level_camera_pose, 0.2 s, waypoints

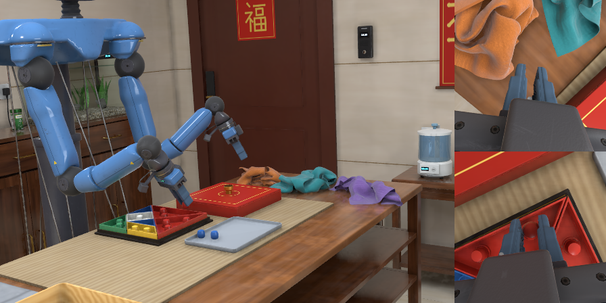R -165 485 1872, 41 85 33, 63 0 -78, 22. L 35 434 2312, 44 90 1, -2 2 -100, 13. Base. Camera 1386, -1 18 98, 100 6 0
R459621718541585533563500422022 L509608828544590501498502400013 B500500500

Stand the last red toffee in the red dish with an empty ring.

R457622719540585534563500423000
